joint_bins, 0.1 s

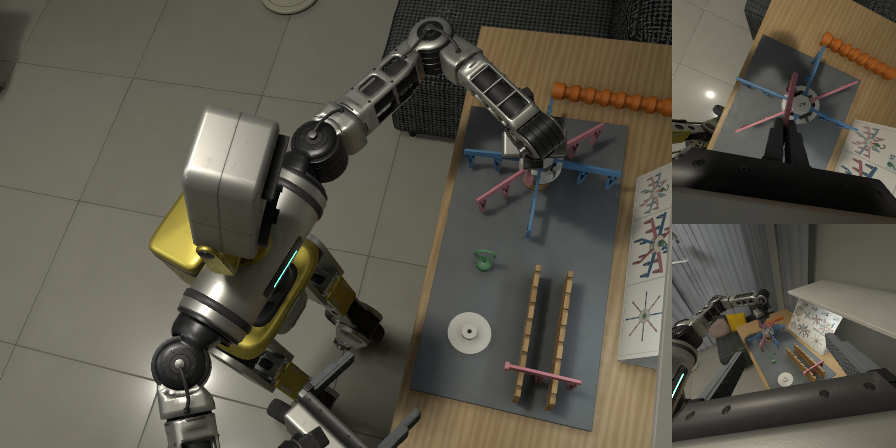R joints 70 49 -18 115 -64 74 -12, 375 -117 512, 23 93 -29, 97 -21 10, 110. L joints 94 78 -87 106 -102 115 140, 358 466 225, -17 35 -92, 90 44 0, 5. Torso joints 464. Base. Camera 543 -226 1443, -33 28 -90, 85 50 -16

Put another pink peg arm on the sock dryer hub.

128 128 128 128 128 128 128 255 150 136 103 118 131 127 135 0 128 128 128 128
